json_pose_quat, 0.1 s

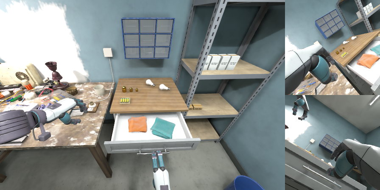R 474 -69 782, 92 7 -38, 38 4 92, 38, tips 22 30 153, 30 87 155, 6 90 155. L 603 321 983, 40 -12 -91, -87 26 -41, 36, tips 22 -30 153, 30 -86 154, 6 -87 154. Base. Head 0 37. Camera 224 0 1403, 80 0 -60, 0 -100 0
{"right": {"position": [0.474, -0.069, 0.782], "rotation": [0.379, 0.563, 0.612, 0.406], "gripper": 0.038, "thumb": [0.022, 0.030, 0.153], "index": [0.030, 0.087, 0.155], "middle": [0.006, 0.090, 0.155]}, "left": {"position": [0.603, 0.321, 0.983], "rotation": [0.127, -0.583, 0.785, -0.169], "gripper": 0.036, "thumb": [0.022, -0.030, 0.153], "index": [0.030, -0.086, 0.154], "middle": [0.006, -0.087, 0.154]}, "base": [0.000, 0.000, 0.000], "head": [0.000, 0.648]}

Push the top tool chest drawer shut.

{"right": {"position": [0.470, -0.069, 0.758], "rotation": [0.410, 0.546, 0.590, 0.430], "thumb": [0.022, 0.029, 0.153], "middle": [0.006, 0.087, 0.154]}, "left": {"position": [0.604, 0.322, 0.982], "middle": [0.005, -0.087, 0.154]}}
